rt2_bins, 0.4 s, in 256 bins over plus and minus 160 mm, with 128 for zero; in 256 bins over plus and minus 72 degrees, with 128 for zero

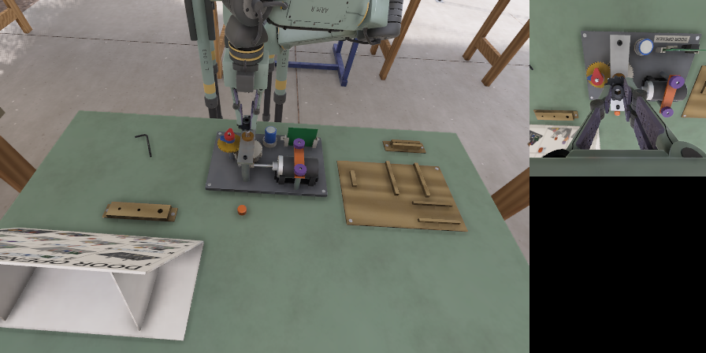R 548 -37 1000, 0 -1 -100, 17 99 -1, 19. Base. Camera 1026 -79 1411, -59 12 -80, 14 99 4

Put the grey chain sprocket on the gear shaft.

0 128 129 127 128 128 128 235 128 128 128
